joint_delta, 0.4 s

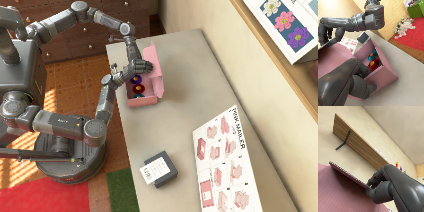R joints 86 23 -94 101 -44 -84 101, 646 -19 1018, 99 0 -15, 15 0 99, 0, tips 15 39 123, 21 52 125, 3 53 125, -12 52 122, -27 53 109. L joints 95 43 -90 81 129 -55 -66, 573 122 850, 10 -22 -97, -3 98 -22, 4, tips 15 -35 124, 22 -53 125, 4 -54 126, -12 -56 121, -28 -59 109. Torso joints 186. Base. Camera 553 -781 1878, 10 52 -85, 98 -17 1

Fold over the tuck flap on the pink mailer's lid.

R561519581609759482363500t501507497i500494498m501496499r499498499l500500500 L497501500501501504500497t501491497i499505498m500503498r500501500l500501500 B500500500
